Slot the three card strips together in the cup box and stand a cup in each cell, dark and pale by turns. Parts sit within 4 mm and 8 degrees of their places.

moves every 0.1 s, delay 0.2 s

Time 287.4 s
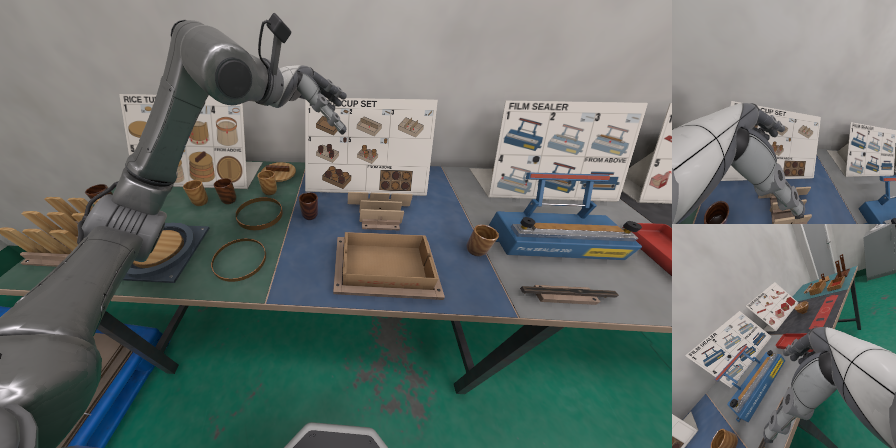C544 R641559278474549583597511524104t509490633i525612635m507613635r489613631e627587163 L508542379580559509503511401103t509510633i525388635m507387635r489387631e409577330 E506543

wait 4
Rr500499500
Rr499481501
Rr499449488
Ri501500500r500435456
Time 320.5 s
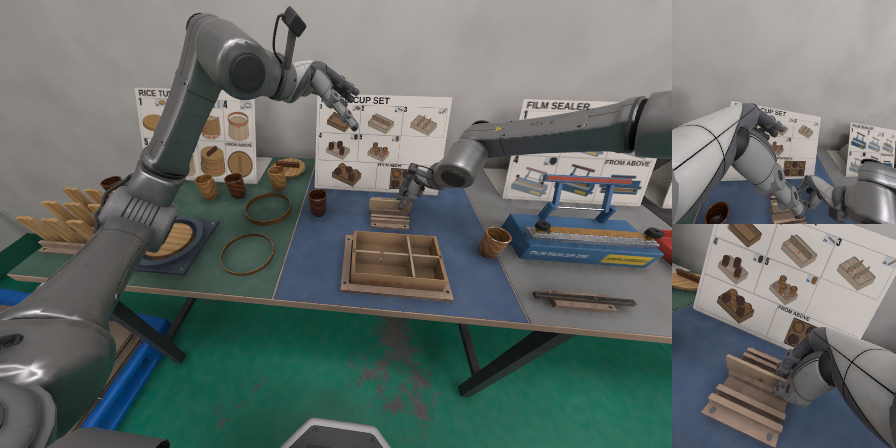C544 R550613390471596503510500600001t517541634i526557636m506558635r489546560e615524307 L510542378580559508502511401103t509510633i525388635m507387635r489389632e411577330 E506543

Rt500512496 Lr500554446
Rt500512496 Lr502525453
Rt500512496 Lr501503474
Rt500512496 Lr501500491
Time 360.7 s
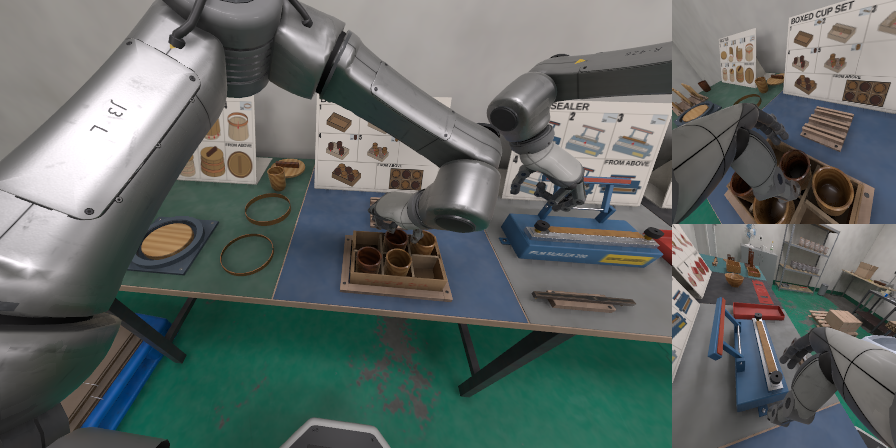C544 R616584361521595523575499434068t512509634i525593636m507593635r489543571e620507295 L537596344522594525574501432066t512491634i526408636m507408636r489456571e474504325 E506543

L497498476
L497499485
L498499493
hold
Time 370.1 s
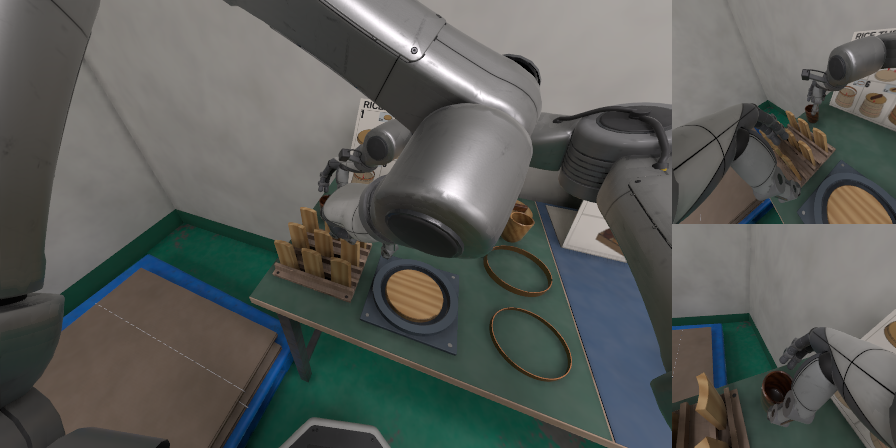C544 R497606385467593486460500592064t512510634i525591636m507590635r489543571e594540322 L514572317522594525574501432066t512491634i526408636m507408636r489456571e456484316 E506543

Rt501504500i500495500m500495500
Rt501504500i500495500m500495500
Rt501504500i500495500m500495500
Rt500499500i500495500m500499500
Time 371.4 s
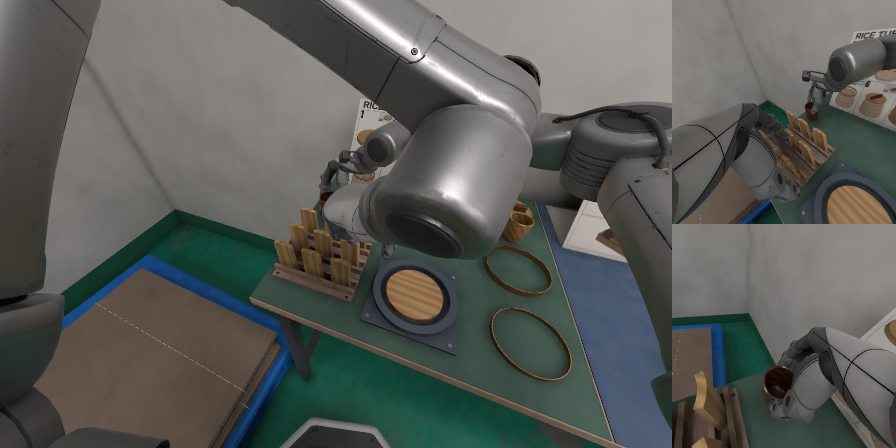C544 R498602385467593486460500592048t513516634i525581636m506581635r489544566e595537321 L514572317522594525574501432066t512491634i526408636m507408636r489456571e456484316 E506543

R534469495t501514498r500501497
R534473495t501514498r500501497
R529478495t501514498i499494499r500501498
R519485497t501514498
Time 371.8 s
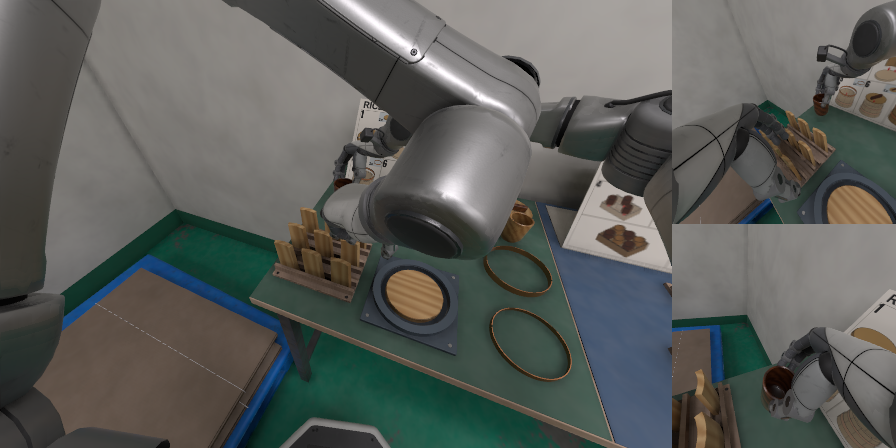C544 R511590384467593486460499592048t513516634i526581636m507581635r489545562e606532315 L514572317522594525574501432066t512491634i526408636m507408636r489456571e456484316 E506543

R511490498t501514498r500502499
R504495498t501514498
Rt501514498
R499499499t501514498
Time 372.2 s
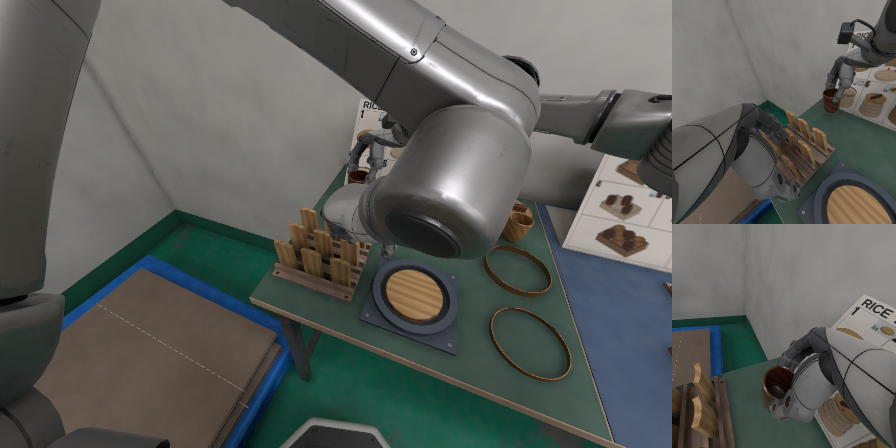C544 R517585383467593486460500592048t513516634i526581636m507581635r489547560e610531312 L514572317522594525574501432066t512491634i526408636m507408636r489456571e456484316 E506543

Rt501514498
Rt501514498
Rt501514498
Rt501514498 B500497497
Rt500514498 B501490488
Rt500514498 B501479476
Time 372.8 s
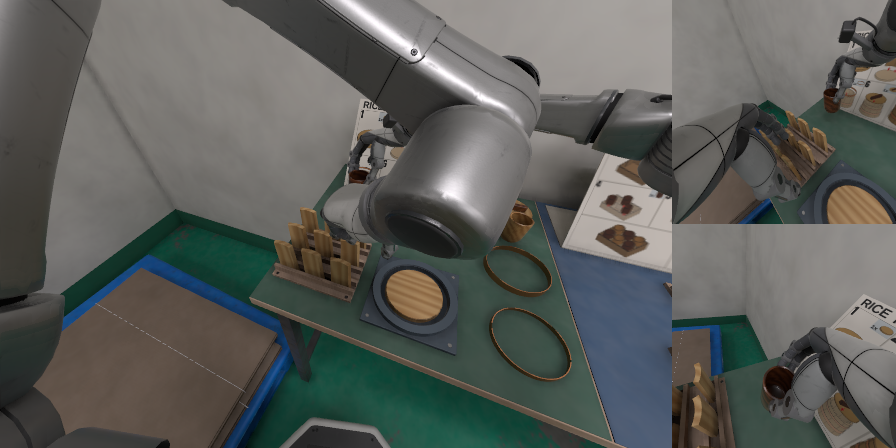C544 R517585383467593486460500592048t513516634i526581636m507581635r489547560e611531312 L514572317522594525574501432066t512491634i526408636m507408636r489456571e457484316 E506543

Rt500514498 B501467463
Rt500514498 B500456451
Rt500515498 B500447441
Rt500515498 B500441433
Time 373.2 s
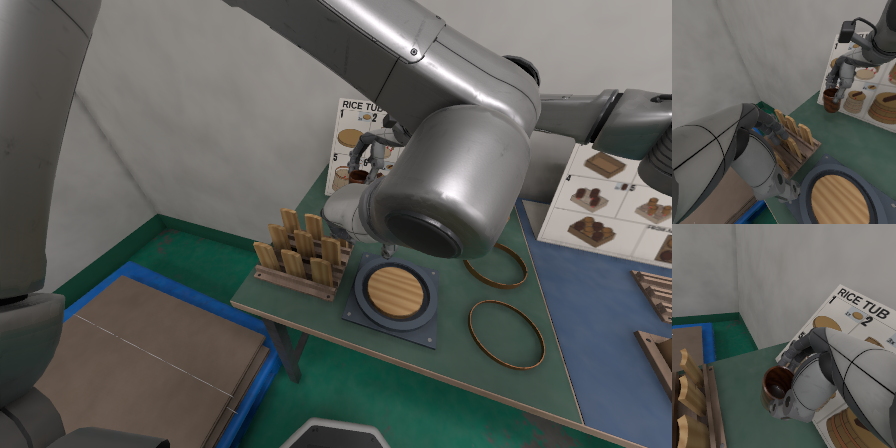C544 R518585383468594486460500592048t513516634i526581636m507581635r489547560e617531309 L515572317522594525574500432066t512491634i526408636m507408636r489456571e463484316 E506543

Rt500514498 B500437428
Rt500514498 B500434426
Rt500514498 B499434425
Rt500515498 B499436427
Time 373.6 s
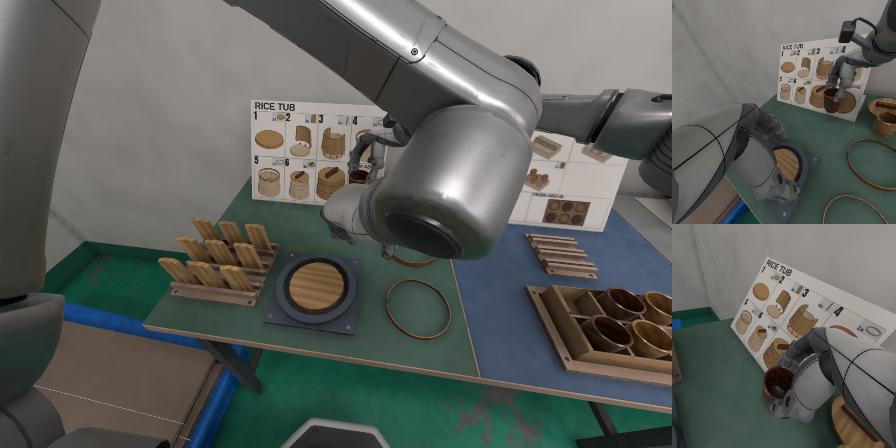C544 R517585383467593486460500592048t513516634i526581636m507581635r489547560e617531309 L514572316522594525574501432066t512491634i526408636m507408636r489456571e463484316 E506543

Rt500515498 B500440432
Rt500514498 B500446439
Rt500514498 B500455448
Rt500514499 B501464459
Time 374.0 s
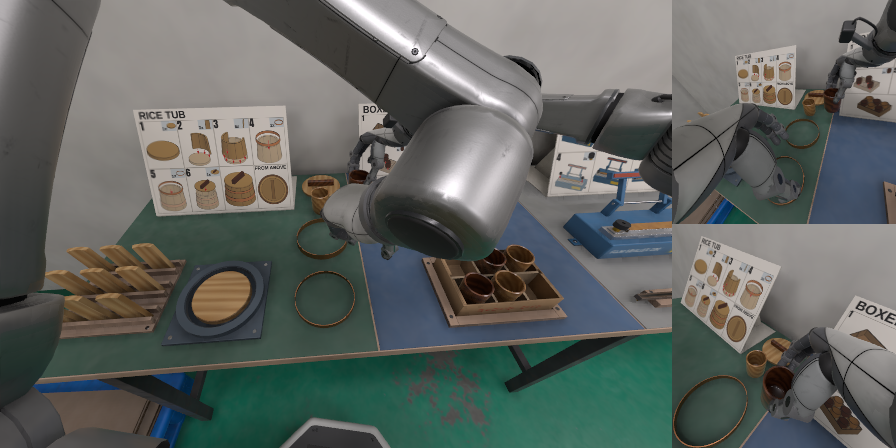C544 R517585383467593486460500592048t513516634i526581636m507581635r489547560e614531310 L514572316521594525574501432066t512491634i526408636m507408636r489456571e460484316 E506543

Rt500514499 B501475472
Rt500515498m500493498 B500487486
Rt500515498
Rt500515498
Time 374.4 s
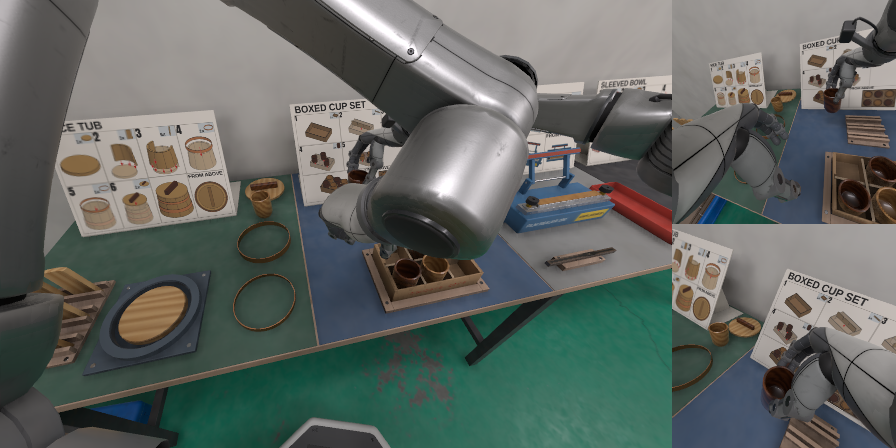C544 R516585383467593486460500592048t513516634i526581636m507581635r489547560e609531312 L513572317521594525574501432066t512491634i526408636m507408636r489456571e454484316 E506543

Rt500514498
Rt500514498
Rt500515498
Rt500515498
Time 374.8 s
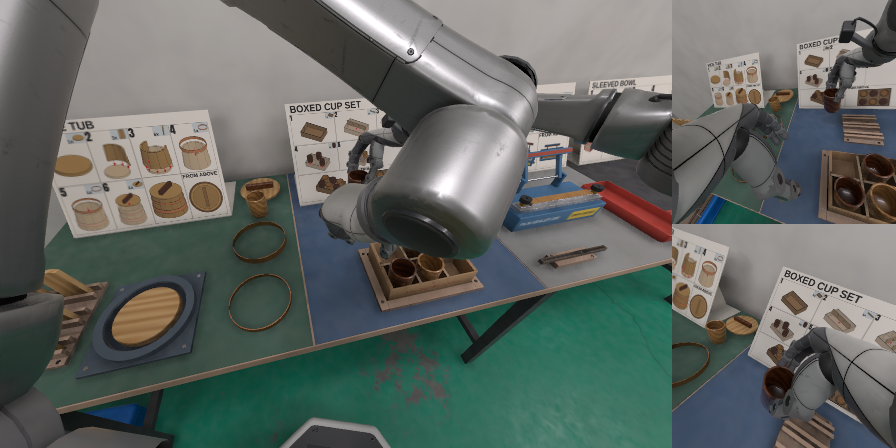C544 R517585383468593486460500592048t513516634i526581636m507581635r489547560e611531312 L514572317522594525574501432066t512491634i526408636m507408636r489456571e457484316 E506543

Rt500514498
Rt500514498
Rt500514498
Rt500515498m500493499
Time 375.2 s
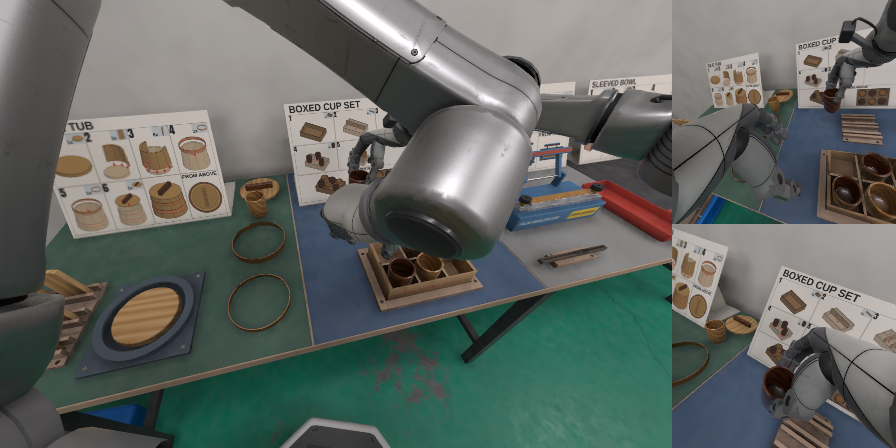C544 R517585383467593486460500592048t513516634i526581636m507581635r489547560e610531312 L514572317522594525574501432066t512491634i526408636m507408636r489456571e456484316 E506543

R501499498500501500500t500515498 L498500500t500502500i500498500m500498500
R505499493500503500500t500515498 L493502505500498500500t499504500i500496500m500495500
R511499487500507500500t500515498 L486504512500495500500i500496500
R520500479500512500500t500515498i499493499 L477507522500492500500
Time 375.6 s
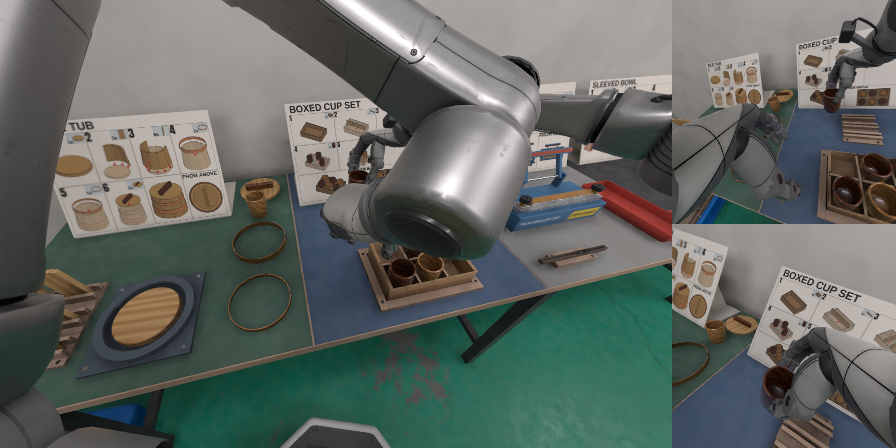C544 R517585383467593486461500592048t513516634i526581636m507581636r489547560e612530311 L514572317522594525574501433068t512492634i526407636m507407636r489456571e455485316 E506543

R528500471500516500500t500515498 L468510530500490500500
R533499467500518499500t500515498 L464512534501488500500
R534499466499519499500t500515498 L463513535501488500500
R534500466499519499500t500515498 L463513536501487500500
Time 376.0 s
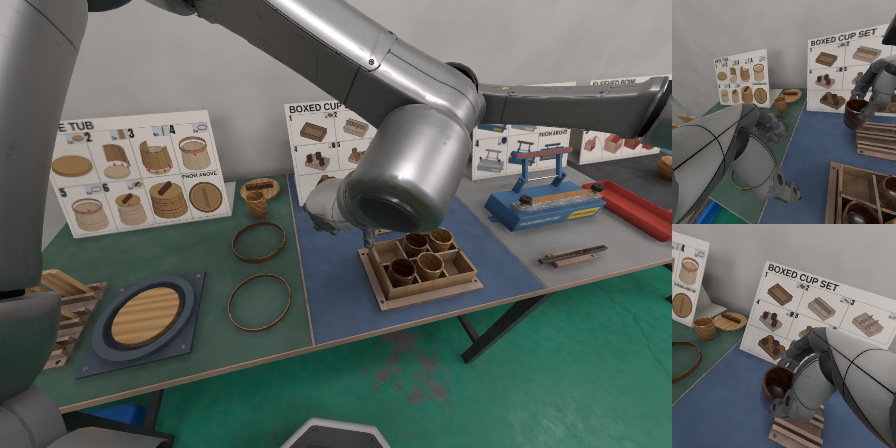C544 R527586374464593493479499598048t513516634i526581636m507581636r489547560e621520301 L503576328518595527582500442075t511495634i526404636m507403636r489456571e443489320 E506543

R534501466499519499500t500515498 L463512536501487500500e469513505
R534500466499519499500t500515498 L463512536501487500500e471512503
R534500466499519499500t500515498 L463512536501488500500e473514504
R534501466499519499500t500515498 L463512536501488500500e475515504
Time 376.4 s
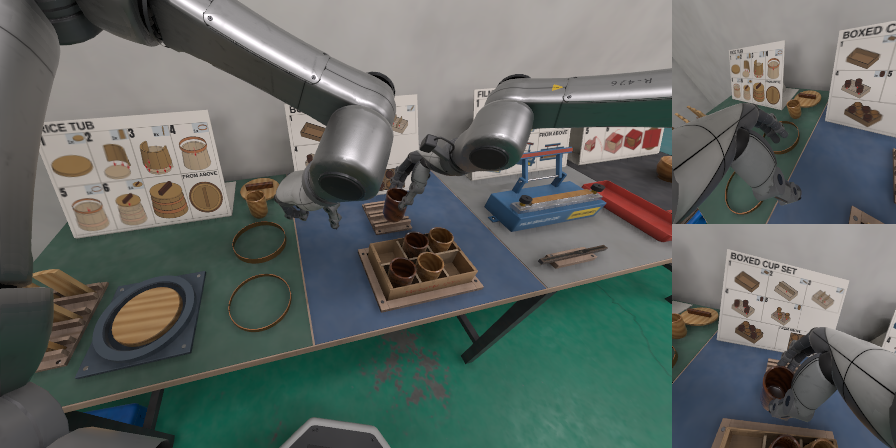C544 R543586360464593503508499600048t513516634i526581636m507581636r489547560e631513287 L487581344514594530591500458075t511495634i526404636m507403636r489456571e430495323 E506543

R533501466499519499500t500515498 L463513536501487500500e477517504
R533501467499519498500t500515498 L463513537501487500500e480516503
R532500468499519498500t500515498 L463512537501487500500
R528500472499516499500t500515498 L463512537501488500500
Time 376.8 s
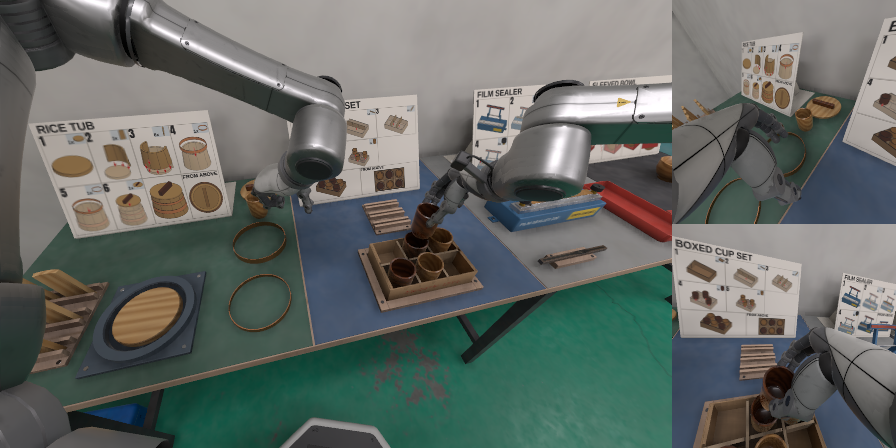C544 R557587347465593513535499594048t513516634i526581636m507581636r489547560e638511275 L472587360508594532597500476075t511495634i526404636m507403636r489456571e419501324 E506543

R523500476499513499500t500515498 L463512536501488500500
R516500484499509499500t500515498 L464512536501488500500
R509500491499506499500t500515498 L465512535501488500500
R504500495t500515498 L469511531501490500500
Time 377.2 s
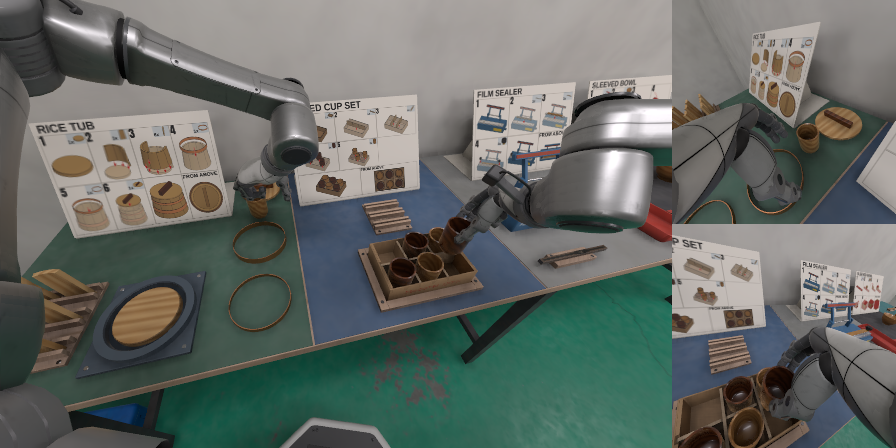C544 R569587336469593520555500584048t513516634i526581636m507581636r489547560e643511266 L456593375502594533600500494075t511495634i526404636m507403636r489456571e412508325 E506543

Rt500515498 L475508525501492500500
Rt500515498 L483505517501494500500
Rt500515498 L491502510501496500500
Rt500515498 L496500504
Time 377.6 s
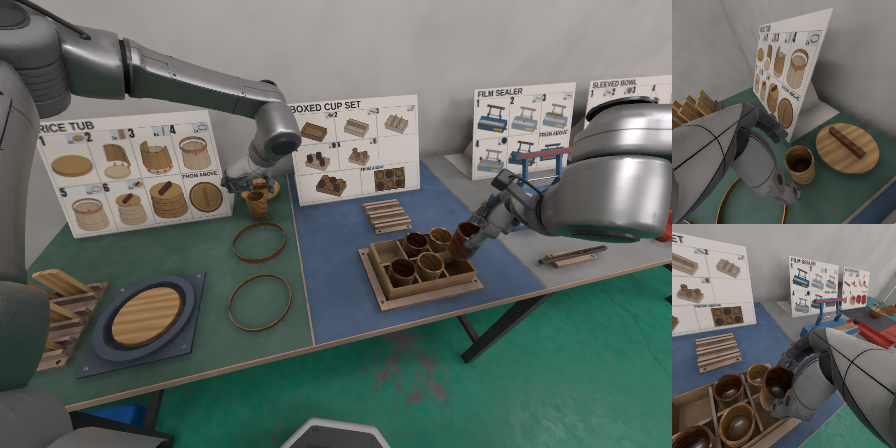C544 R571587335471593521558500582048t513516634i526581636m507581636r489547560e643511265 L444597388497594533600500508075t511495634i526404636m507403636r489456571e410513326 E506543

Rt500515498
Rt500515498
Rt499515498
Rt499515498
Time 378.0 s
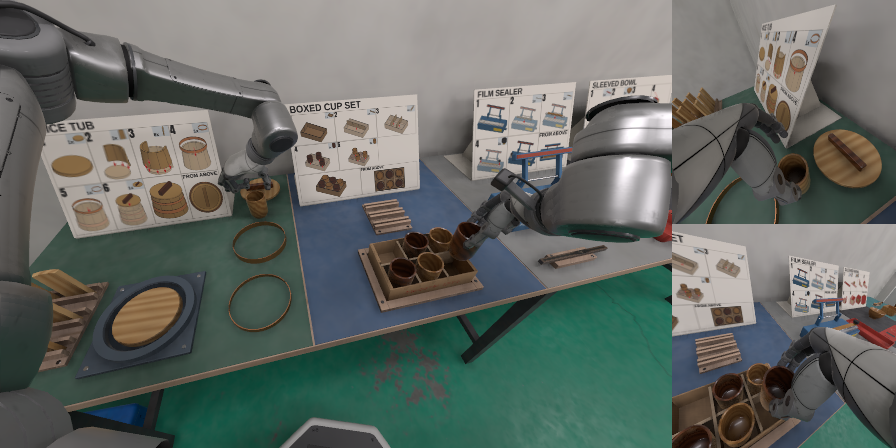C544 R571587335471593521558500582048t513516634i526581636m507581636r489547560e643511265 L442598390497594533599500510075t511495634i526404636m507403636r489456571e410514327 E506543

Rt499515498
R499500499t499515498 L500501499t500498500i500501500m500502500
R498505499500500499500t499515498 L500506499t501496500i500504500m500505500
R498511499499500498500t499515498e494500513 L500512500501500500500t501495500
R498519499t499515498e494503515 L501518500t501496500i500504500m500505500
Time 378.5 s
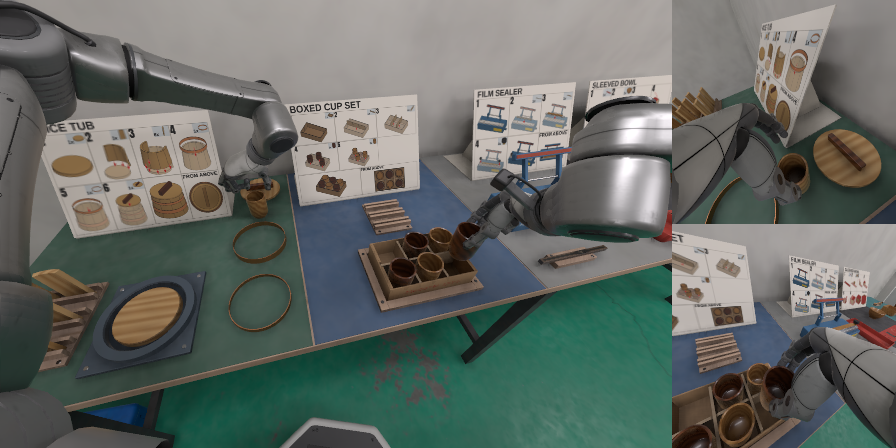C544 R571588335471594521558500582048t513516634i526581636m507581636r489547560e643512266 L442599390496594534599500510071t511493634i526405636m507405636r489456571e411515327 E506543

R499524499500500499500t499515498e496508516 L500521500t501496500i500504500m500505500
R499527498t499515498e497512517 L500516499t501496500i500504500m500505500
R499526498t499515498e497512517 L500509499t501496500i500505500m500505500
R500522498t499515498 Lt501496500i500505500m500505500
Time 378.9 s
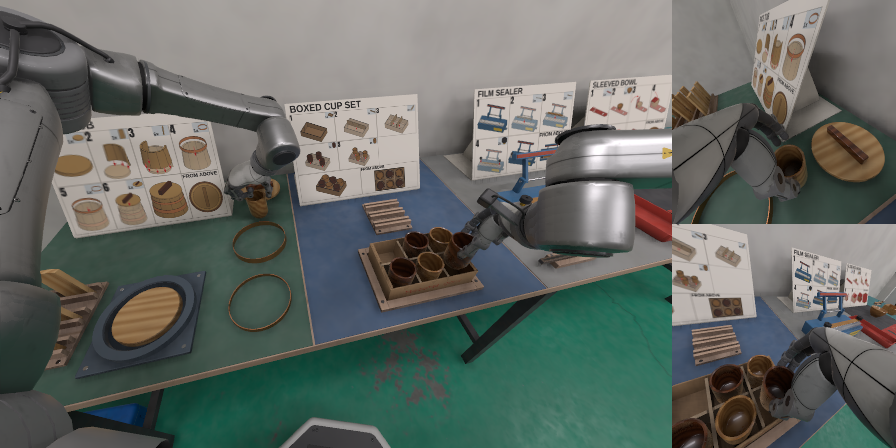C544 R570598335473594520558500582048t513516634i526581636m507581636r489547560e641514272 L442607390496594534599500510060t512488634i526410636m507412636r489456571e412519329 E506543

R500516499t499515498 Lt501496500i500505500m500506500
R499511499t499515498 Lt501496500i500505500m500506500
R499507499t499515498 Lt500501500i500505500m500501500
R500503499t499515498 L499500499i500505500
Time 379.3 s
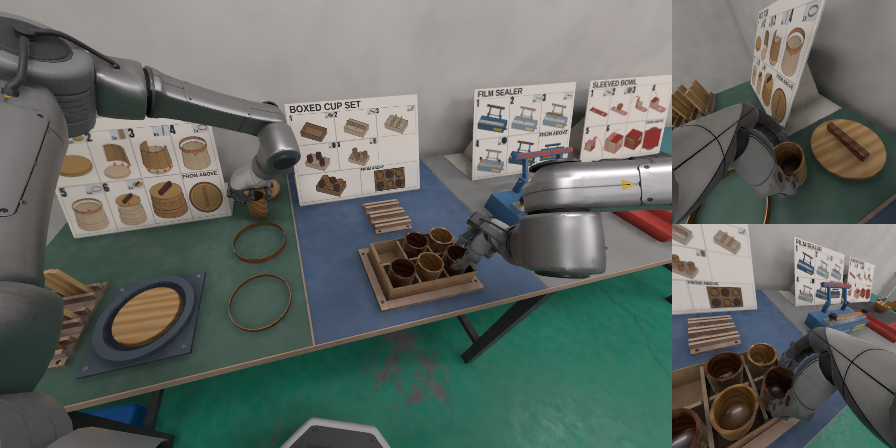C544 R570606334473594520557499582048t513516634i526581636m507581636r489547560e640518276 L442608390496594534599500510051t513484634i526417636m507417636r489456571e412519329 E506543

Rt499515498 Lt500498500i500501500m500502499
Rt499514498 Lt501491500i500502500m500505499r500500499
Rt499514498 Lt501486498i499504499m500507498r500500497
Rt499515498 Lt501485498i499506499
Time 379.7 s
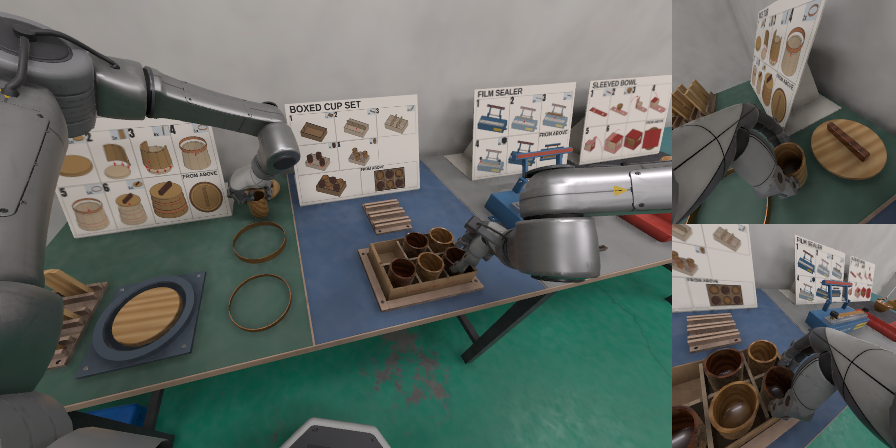C544 R570607334473594520557499582048t513516634i526581636m507581636r489547560e640519277 L442608390496594534599500510049t513485634i526419636m507419635r489456571e412519329 E506543

Rt499514498i499494499 L500499499t501485498i499507499m500508498r500500497
Rt500507499i499497499m500497499 L500494499t501486498r500500497
Rt500499500i501500500m500500501 L500485499t501486498r500500497
Ri500501500m500501500 L500475498t501486498r500500497e501486495
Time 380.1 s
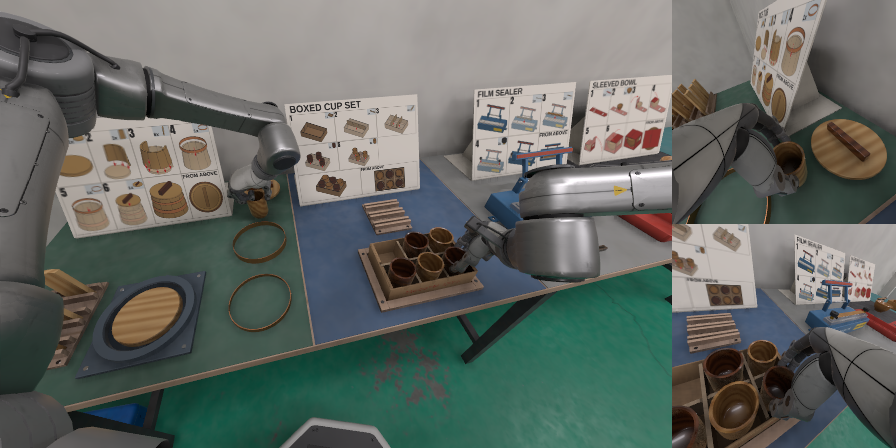C544 R570607334473594520558499582049t513516634i525581635m507581636r489547560e640518277 L443607390496594534599500510047t513483634i526419636m507419635r489456567e412519329 E506543

Rm500501500 L501467498t501486498r500499497
Rt500499500i500501500m500501499 L509465494500502500500t501486498r500499497
Ri500502500m500502500 L521469488500504500500t501486498r500499497
Rt499495500i500506500m500505500r500499501 L533477481500506500500t501486498
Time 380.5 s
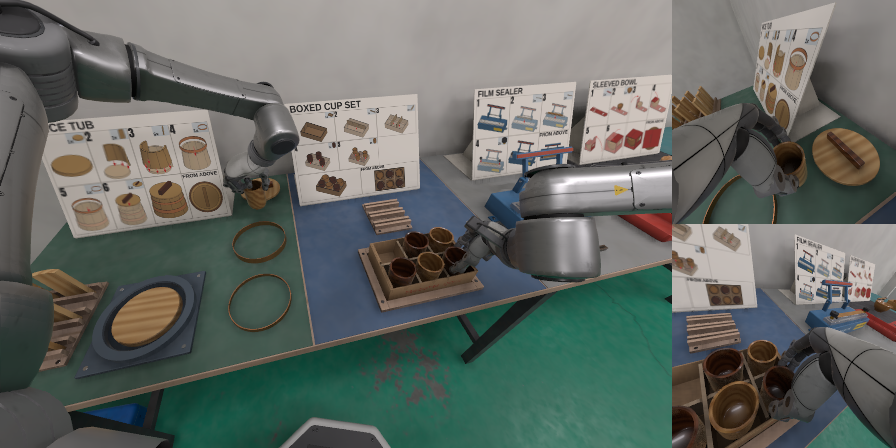C544 R570607334473594520558499582052t513514634i526583635m507583636r489547560e640518277 L444595389497594534600500509047t513483634i526419636m507419635r489455563e412511326 E506543

Rt499493500i500509500m500509500r500498505 L543484477500508500500t501486498r500499498
R500494499t499495500i500508500m500508500r500497507 L547490474499509500500t501486498r499498499
R499486499t500499500r500498507 L549494473499509500500t501486498
R501478500r500499506 L548498473500509500500t501486498
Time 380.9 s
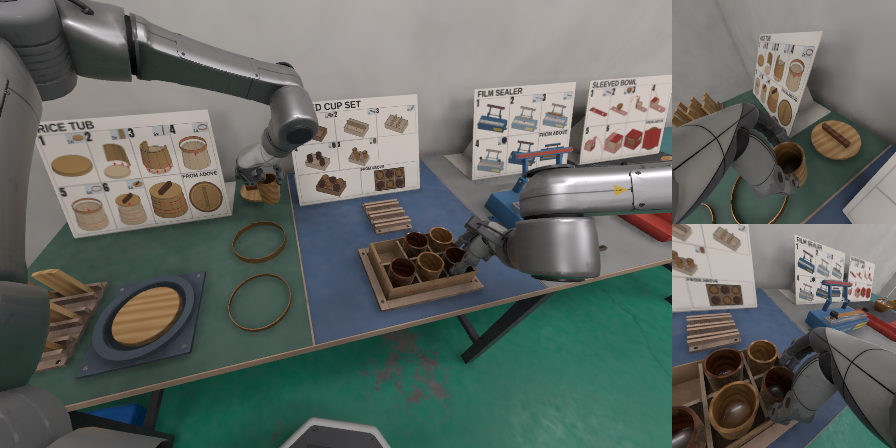C544 R570606335473594520558499582067t512508634i526591636m507591636r489545565e640518276 L461588380501594535600500498047t513483634i526419636m507419635r489454560e418506326 E506543

R505473501500501500500 L548499473500509500500t501486498e534495506
R515477504500505500500 L547499473500509500500t501486498e535495505
R527486509500510500500m500500499r500500501 L548499473499510499500t501486498e536497504
R539494514500514500500 L548499473499510499500t501486498
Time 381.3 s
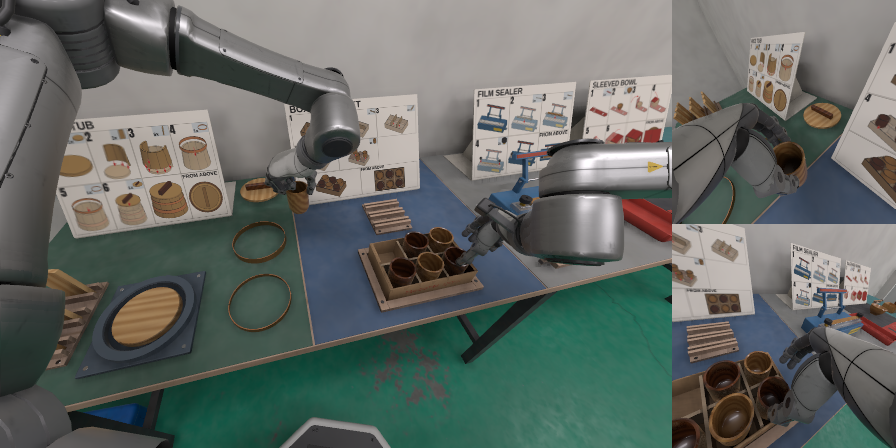C544 R573597336474594521560499580068t512509634i526593636m507592636r489543571e642514270 L482587369505594534599501485047t513483634i526419636m507419635r488453560e433504329 E506543

R546497516500516500500 L548499473500509500500t501486498
R549498517500517500500 L548499473500509500500t501486498
R549498517500518499500e503502493 L547500473499509499500t501486498
R545497516500517499500e501500496 L547499474499509499500t501486498
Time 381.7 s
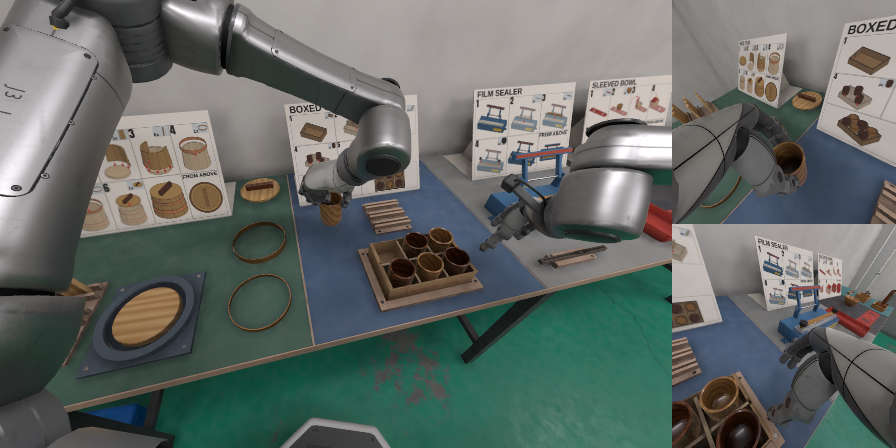C544 R592595343478594526576500565067t512509634i526593636m507592635r489543571e646516262 L503587358509594533596501471047t513483634i526419636m507419635r488453560e449503329 E506543

R537497514501514499500 L546499474500510499500t501486498
R528498509501510499500 L543499475500509499500t500486498
R518498505500507499500 L537499478500507499500t500486498
R509498503500504499500 L527499484500505499500t500486498
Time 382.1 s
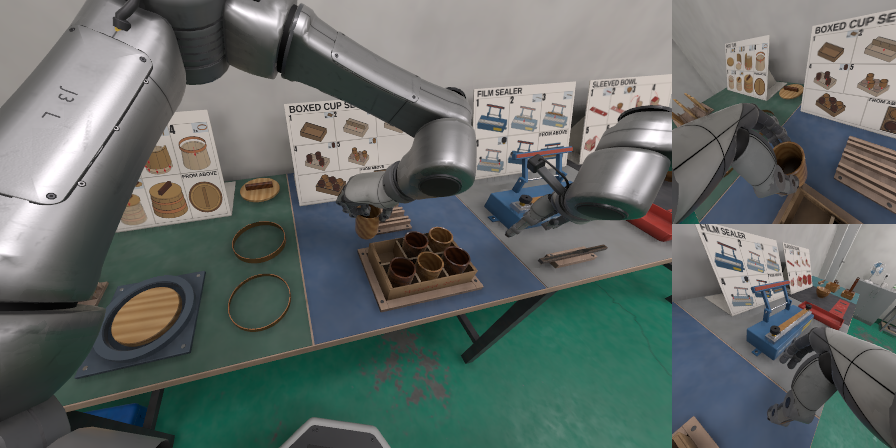C544 R609595349484594530588500548067t512509634i526593636m507592635r489543571e646516259 L524587347514594531591500459047t513483634i526419636m507419635r488453560e465503327 E506543

L516499490500504499500t500486498
L507499495t500486498
L502499497500501500500t500486498
Lt500486498
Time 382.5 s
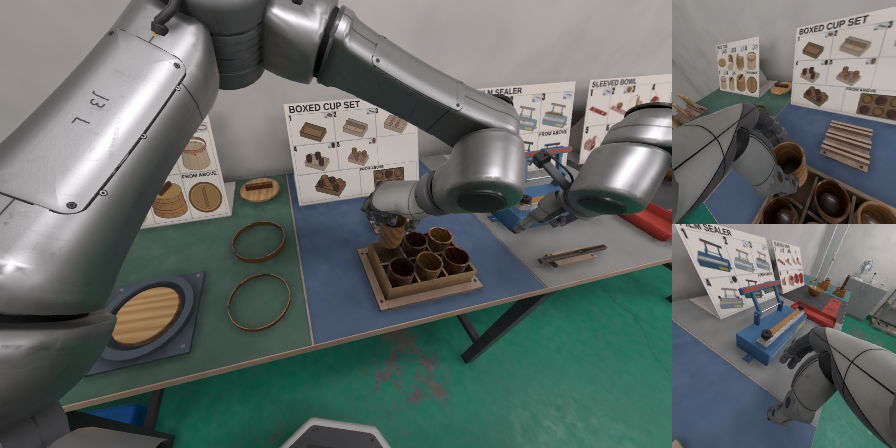C544 R612595350486594530590500544067t512509634i526593636m507592635r489543571e646516260 L532587343516594530589500454047t513483634i526419636m507419635r488453560e472504325 E506543

Lt500486498
Lt500486498
Lt500486498
Lt500486498
Lt500486498
L499501500t500486498
L499505500t500486498
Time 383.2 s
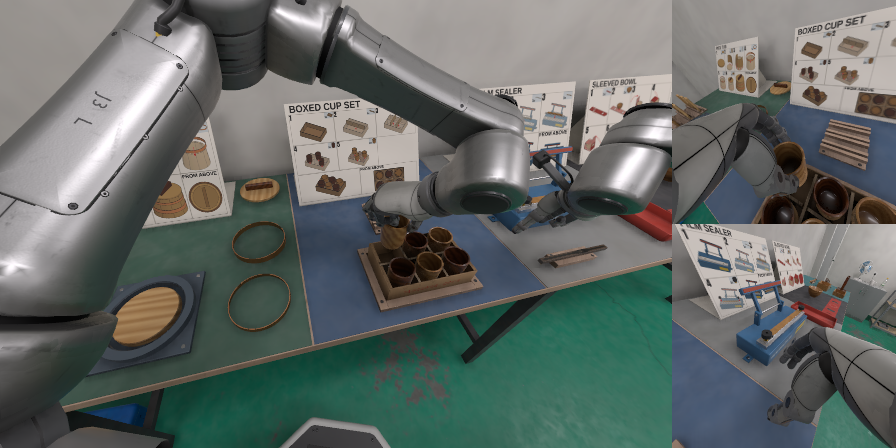C544 R612594350486594530590499545067t512509634i526593636m507592635r489543571e646516260 L533587342516594530588500453047t513483634i526419636m507419635r488453560e473504325 E506543

L499511500t500486498
L498519499501500500500t500486498
L499525499t500486498
L499527499t500486498
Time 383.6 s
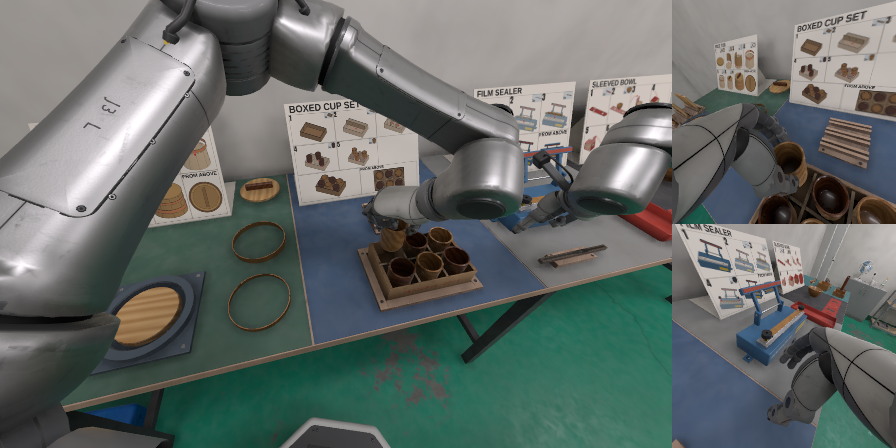C544 R612594350486594530590499545067t512509634i526593636m507592635r489543571e646516260 L532592343516594530589500454047t513483634i526419636m507419635r488453560e474507326 E506543

L499526499t500486498
L499521499t500486498
L499515499t500486498
L499511499t500486498
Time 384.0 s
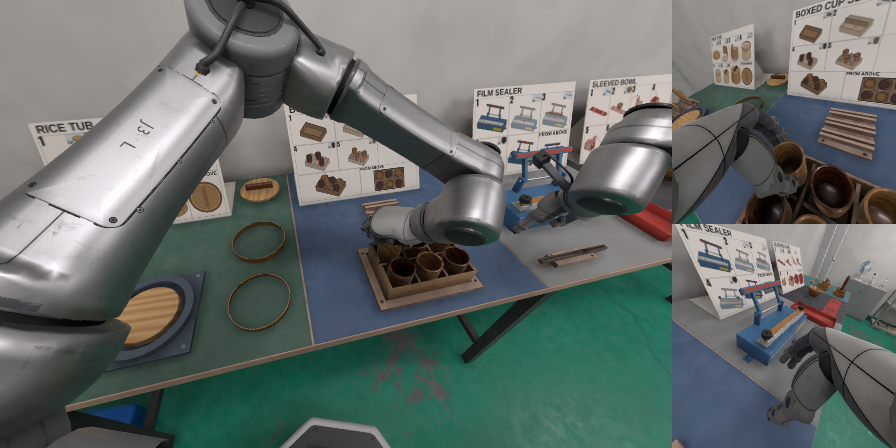C544 R612595350486594530590499544067t512509634i526593636m507592635r489543571e646516260 L533603343516594531589501453047t513483634i526419636m507419635r488453560e477514328 E506543

L499507499t500486498
L499503499t500486498
Lt500486498
Lt500486498
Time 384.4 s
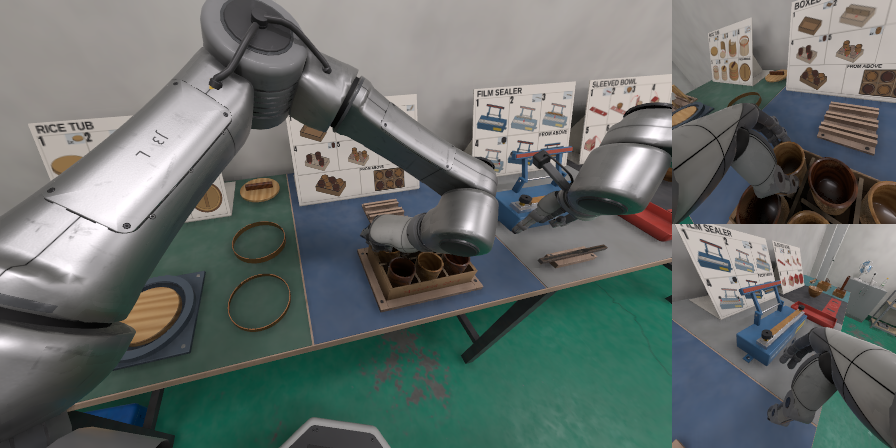C544 R612594350486594530590499545067t512509634i526593636m507592635r489543571e646516260 L533607343516594531589500453047t513483634i526419636m507419635r488453560e478516329 E506543

Lt500486498
Lt500490499i500505499m500505499
Lt500497500i500501500m500502500
Lt500501500i500499500m500499500
hold
Li500499500m500499500
Lt500501500i500499500m500499500
Lt500503500i500497500m500496500
Lt499507500i500492500m500492500r500502504
L498497499t499507500i500491500m500491500r500501505
L498490499t499504500r500501506
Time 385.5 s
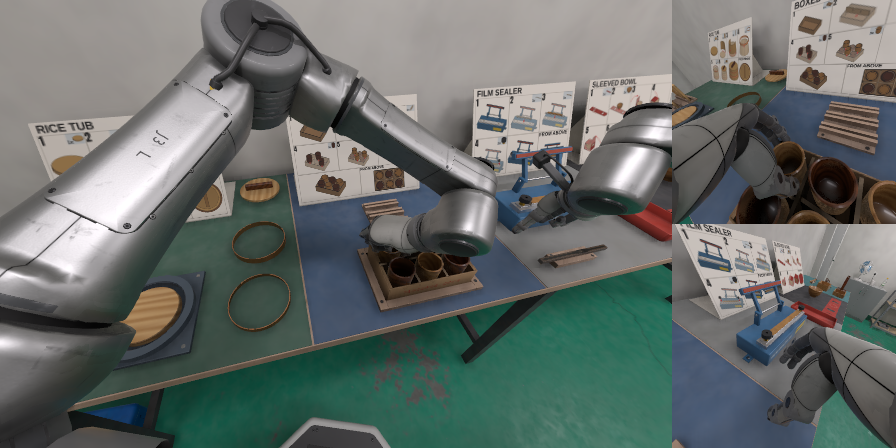C544 R612595350486594530590499545067t512509634i526593636m507592635r489543571e646516260 L533607343516594531588500453058t512488634i526414636m507413635r488454561e478516329 E506543

L498481499t500501500r501501506
L495471498t500499500
L489464497r500502504e484474495
L477462496r500501502
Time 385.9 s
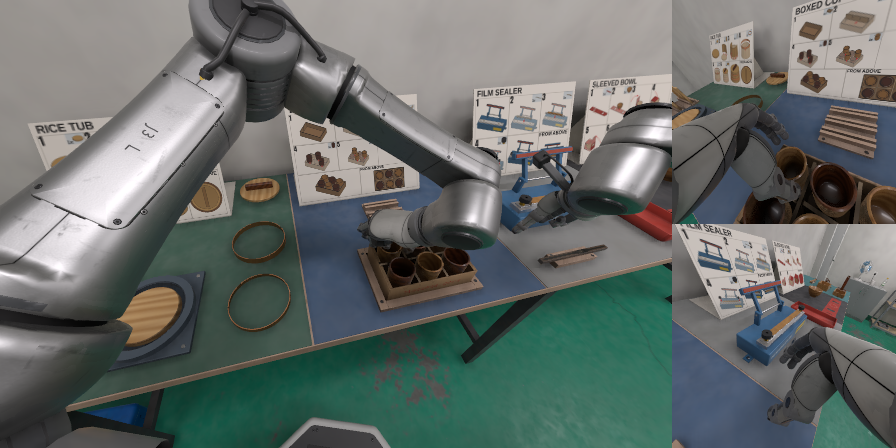C544 R612595350486594530590499545067t512509634i526593636m507592635r489543571e646516260 L532600342516594531588500453068t512492634i526408636m507407635r489455569e475511328 E506543

L468463494
L466468494
L471474495
L480482496
